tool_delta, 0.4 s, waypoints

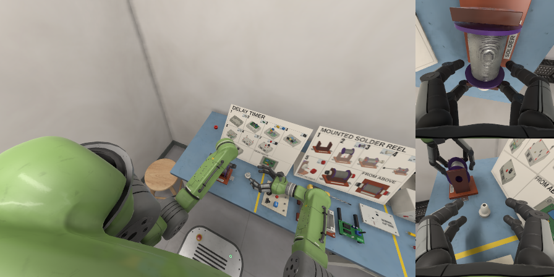R 255 690 307, -69 43 59, 65 0 76, 75, tips 19 -45 146, 18 45 147, -18 45 147, -18 -45 146. L 31 695 369, -17 96 23, -41 15 -90, 74, tips 18 45 147, 18 -45 146, -18 -21 144, -18 20 144. Base. Head 26 51. Camera 752, 0 78 63, 100 0 0

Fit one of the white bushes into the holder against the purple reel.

R501500500500500500499t500500500i500501500m500500500r500499500 L500499493499533495499t500500500i500500500m500517493r500483494
